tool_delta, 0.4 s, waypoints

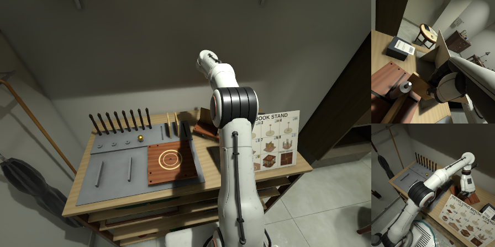R 213 538 666, -5 100 -8, 90 1 -43, 1, tips 22 53 177, 34 77 177, 13 75 177, -14 61 79, -31 59 72. Base. Camera 1568, 0 68 74, 100 0 0

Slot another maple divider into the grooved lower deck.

R508499508500501500499t501539482i496481491m494482489r500500500l501500500 B500500500
